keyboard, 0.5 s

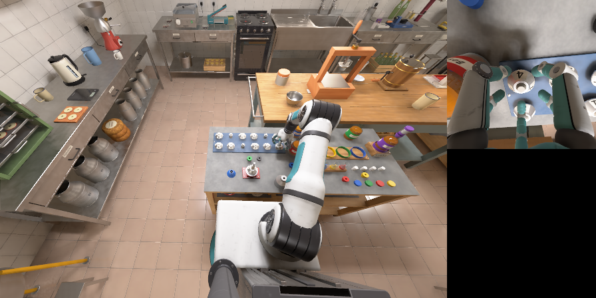R 414 881 625, -1 100 -1, -49 0 87, 68, tips 0 -42 147, 40 -13 146, 25 34 146, -24 34 147, -40 -13 147. Base. Camera 929, 0 83 55, 100 0 0

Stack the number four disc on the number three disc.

> d1 f20 w1
